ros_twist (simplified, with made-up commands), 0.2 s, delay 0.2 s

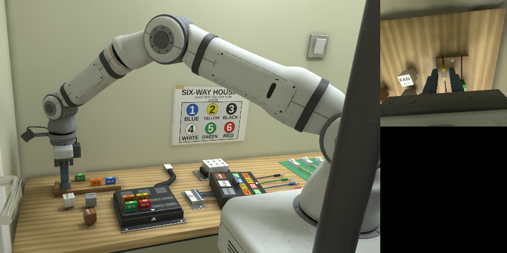R 543 496 37, -1 -1 -100, 100 1 -1, 24. Base. Camera -356 488 488, 89 -36 -30, -35 -93 7

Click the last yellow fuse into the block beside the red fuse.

twist: {linear: {x: 0.000, y: 0.000, z: 0.002}, angular: {x: 0.00, y: 0.00, z: 0.00}}
gripper: {position: 0.000}
cmd_vel: {linear: {x: 0.000, y: 0.000}, angular: {z: 0.00}}
